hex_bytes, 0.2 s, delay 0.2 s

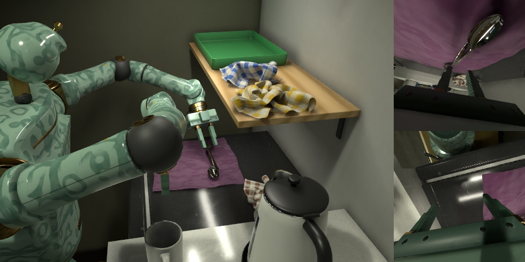R -99 558 741, -1 100 0, -17 0 99, 106. L 37 619 1019, 28 72 -64, 92 -1 39, 34. Base. Camera 679, -1 48 87, 100 1 0

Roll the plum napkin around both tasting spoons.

7E589386C7D684596114F82081D7E17E881A7F2A9D800800800
